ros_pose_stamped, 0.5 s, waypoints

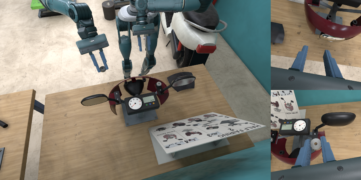R 589 -317 355, 69 14 -71, 20 -98 0, 22. L 428 -82 258, 64 -3 -77, -5 -100 0, 36. Base. Camera 948 -269 786, -46 12 -88, 24 97 1
right_pose: {position: {x: 0.5885, y: -0.3167, z: 0.3550}, orientation: {x: -0.920, y: -0.094, z: -0.378, w: 0.039}}
right_gripper: {position: 0.0221}
left_pose: {position: {x: 0.4280, y: -0.0818, z: 0.2581}, orientation: {x: 0.941, y: -0.022, z: 0.339, w: 0.010}}
left_gripper: {position: 0.0361}
base: {forward: 0.0000, left: 0.0000, turn_left: 0.000}

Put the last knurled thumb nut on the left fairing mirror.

right_pose: {position: {x: 0.5953, y: -0.2963, z: 0.2515}, orientation: {x: -0.915, y: -0.132, z: -0.377, w: 0.057}}
right_gripper: {position: 0.0001}
left_pose: {position: {x: 0.4282, y: -0.0821, z: 0.2579}, orientation: {x: 0.941, y: -0.022, z: 0.338, w: 0.009}}
base: {forward: 0.0003, left: -0.0004, turn_left: 0.000}
